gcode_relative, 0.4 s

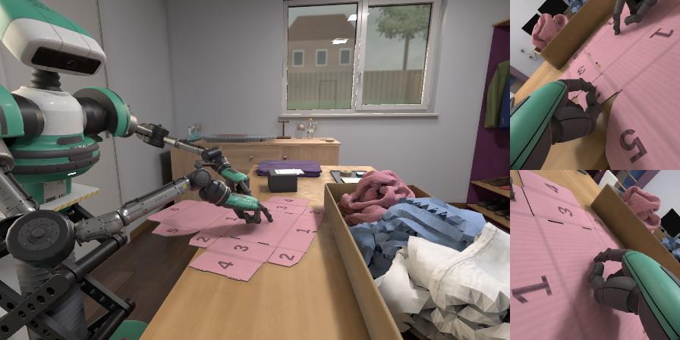R 602 52 794, 22 9 -97, 87 42 24, 0, tips 33 78 94, 29 112 120, 5 41 64, -10 37 59, -22 37 55. L 526 283 795, 20 -9 -98, -88 41 -22, 0, tips 33 -78 94, 29 -111 121, 5 -40 64, -10 -38 59, -22 -38 55. Base. Camera 709 -684 1131, -13 97 -21, 99 13 -1

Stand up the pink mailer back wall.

T1 G91 G1 X-3.7 Y-1.8 Z-0.6 A0.0 B0.0 C0.2 S0.0
T1 M100 (index) 0.5 -1.0 1.1
T2 G91 G1 X0.3 Y0.0 Z-0.2
T2 M100 (index) -0.6 2.5 0.8
